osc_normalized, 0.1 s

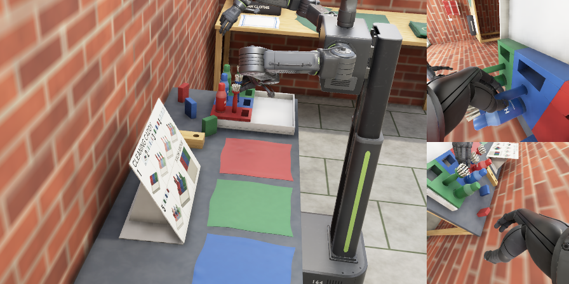R 545 -365 272, 40 -13 -91, 32 95 0, 50, tips 12 8 104, 20 70 106, 6 71 105, -8 34 55, -18 32 50. L 440 -77 110, 79 1 -61, 1 100 4, 15, tips 15 -25 105, 18 -53 106, 3 -52 106, -10 -72 102, -23 -73 92. Base. Camera 292 1920 996, 11 -86 -50, -99 -15 4

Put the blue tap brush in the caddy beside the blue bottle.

[0.000, 0.000, 0.000, 0.000, 0.000, 0.000, -0.25, 0.000, 0.000, 0.000, 0.000, 0.000, 0.000, 0.000, 0.000, 0.000, 0.000, 0.000, 0.000, 0.000, 0.000, 0.000, 0.000, 0.000, 0.000, 0.000, 0.000, 0.000, 0.61, 0.001, 0.049, 0.011, 0.001, -0.028, 0.007, -0.001, -0.028, 0.009, 0.000, 0.000, 0.000, 0.000, 0.000, 0.000, 0.000, 0.000, 0.000]
